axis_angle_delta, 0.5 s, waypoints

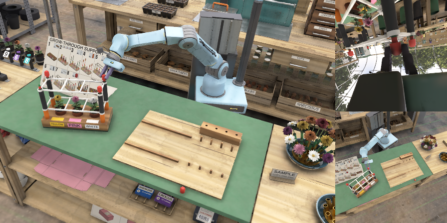R 468 -602 257, 71 -39 -58, 48 88 1, 21. Base. Camera 1715 -239 1064, -78 -2 -63, -7 100 5

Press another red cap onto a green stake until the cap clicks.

position: 0.0 0.0 -0.2; rotation: 0.12 0.99 0.00 1.1; gripper: 3.6
base: 0.0 0.0 0.0
